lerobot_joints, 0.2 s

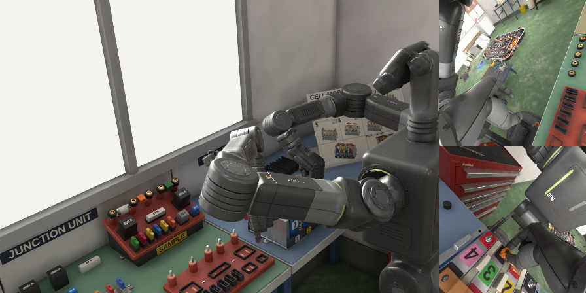R joints 98 13 -92 89 128 -106 -114, 340 -25 996, 0 0 -100, -97 -25 0, 1, tips 15 35 125, 16 58 125, 6 44 75, -10 40 66, -21 39 60. L joints 141 61 -129 127 125 -115 -155, 249 333 1055, 0 0 -100, 83 -56 0, 20, tips 15 -22 124, 15 -71 126, 7 -43 74, -10 -40 66, -22 -39 59. Torso joints 288. Base. Camera -412 1020 1724, 68 -61 -41, -69 -72 -8
{"right_j1.pos": 97.5, "right_j2.pos": 12.7, "right_j3.pos": -92.1, "right_j4.pos": 89.1, "right_j5.pos": 128.5, "right_j6.pos": -105.7, "right_j7.pos": -114.1, "right_grip.pos": 1, "right_thumb_x.pos": 15.3, "right_thumb_y.pos": 35.4, "right_thumb_z.pos": 124.7, "right_index_x.pos": 15.9, "right_index_y.pos": 58.4, "right_index_z.pos": 125.2, "right_middle_x.pos": 6.3, "right_middle_y.pos": 43.9, "right_middle_z.pos": 74.5, "right_ring_x.pos": -9.9, "right_ring_y.pos": 40.4, "right_ring_z.pos": 66.1, "right_little_x.pos": -21.3, "right_little_y.pos": 39.1, "right_little_z.pos": 59.9, "left_j1.pos": 141.4, "left_j2.pos": 60.7, "left_j3.pos": -129.4, "left_j4.pos": 127.3, "left_j5.pos": 125.5, "left_j6.pos": -115.3, "left_j7.pos": -155.1, "left_grip.pos": 21, "left_thumb_x.pos": 15.2, "left_thumb_y.pos": -22.3, "left_thumb_z.pos": 124.4, "left_index_x.pos": 15.3, "left_index_y.pos": -71.4, "left_index_z.pos": 125.7, "left_middle_x.pos": 6.6, "left_middle_y.pos": -43.5, "left_middle_z.pos": 73.8, "left_ring_x.pos": -10.1, "left_ring_y.pos": -40.4, "left_ring_z.pos": 66.4, "left_little_x.pos": -21.6, "left_little_y.pos": -38.7, "left_little_z.pos": 59.4, "t1.pos": 288.1, "forward.pos": 0.0, "left.pos": 0.0, "turn_left.pos": 0.0}

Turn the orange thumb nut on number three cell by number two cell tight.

{"right_j1.pos": 100.5, "right_j2.pos": 9.6, "right_j3.pos": -96.4, "right_j4.pos": 88.4, "right_j5.pos": 127.9, "right_j6.pos": -108.3, "right_j7.pos": -125.0, "right_grip.pos": 1, "right_thumb_x.pos": 15.4, "right_thumb_y.pos": 35.1, "right_thumb_z.pos": 124.8, "right_index_x.pos": 15.8, "right_index_y.pos": 58.6, "right_index_z.pos": 125.2, "right_middle_x.pos": 6.3, "right_middle_y.pos": 43.9, "right_middle_z.pos": 74.6, "right_ring_x.pos": -10.7, "right_ring_y.pos": 40.1, "right_ring_z.pos": 66.2, "right_little_x.pos": -21.0, "right_little_y.pos": 39.8, "right_little_z.pos": 59.5, "left_j1.pos": 141.0, "left_j2.pos": 60.5, "left_j3.pos": -129.6, "left_j4.pos": 127.3, "left_j5.pos": 125.3, "left_j6.pos": -114.9, "left_j7.pos": -155.1, "left_grip.pos": 21, "left_thumb_x.pos": 15.3, "left_thumb_y.pos": -22.4, "left_thumb_z.pos": 124.5, "left_index_x.pos": 15.3, "left_index_y.pos": -71.8, "left_index_z.pos": 125.8, "left_middle_x.pos": 6.5, "left_middle_y.pos": -43.4, "left_middle_z.pos": 73.9, "left_ring_x.pos": -10.1, "left_ring_y.pos": -40.5, "left_ring_z.pos": 66.4, "left_little_x.pos": -21.1, "left_little_y.pos": -38.8, "left_little_z.pos": 58.8, "t1.pos": 290.3, "forward.pos": -0.1, "left.pos": 0.0, "turn_left.pos": 0.0}
